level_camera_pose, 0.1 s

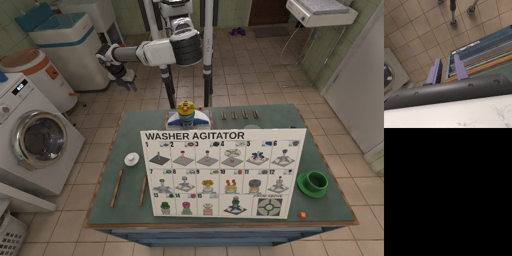R -348 550 712, 6 97 25, 98 0 -20, 28. Base. Camera 627, -5 78 62, 100 7 0
R413638428506597525598500480028 B500500500

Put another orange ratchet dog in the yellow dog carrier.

B511534500
